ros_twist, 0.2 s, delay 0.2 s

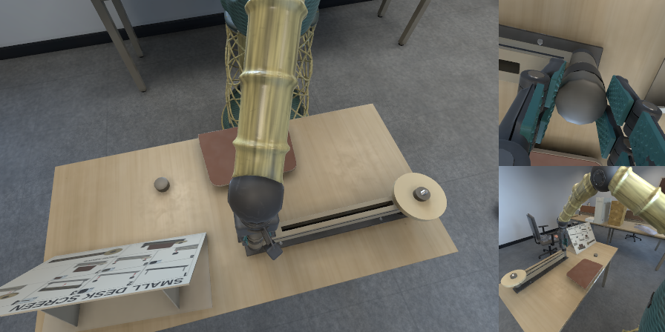R 899 -139 899, 1 0 -100, 8 -100 0, 41. Base. Camera 1043 -153 1507, -46 2 -89, 7 100 -1

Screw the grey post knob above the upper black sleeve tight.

twist: {linear: {x: 0.001, y: 0.000, z: 0.002}, angular: {x: 0.01, y: -0.01, z: -0.02}}
gripper: {position: 0.052}
cmd_vel: {linear: {x: 0.000, y: 0.000}, angular: {z: 0.00}}
